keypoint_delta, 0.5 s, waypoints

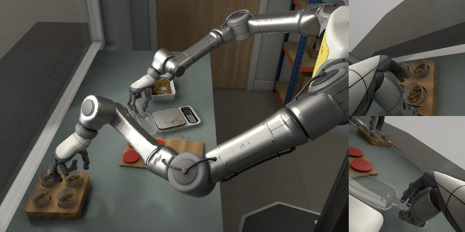R -145 830 1127, -7 98 -18, -92 -14 -37, 15, tips 16 35 134, 26 66 135, 6 66 135, -11 47 60. L -320 774 725, 0 100 0, 82 0 57, 69, tips 12 -9 134, 26 -94 135, 7 -94 135, -11 -43 71. Base. Camera 863, 0 61 79, 100 0 0

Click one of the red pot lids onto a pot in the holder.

R500500500488497495514501505t493523491i498489497m500492497r500499500 L557480545517501477484501525t500500500i500500500m500500500r500500500 B500500500
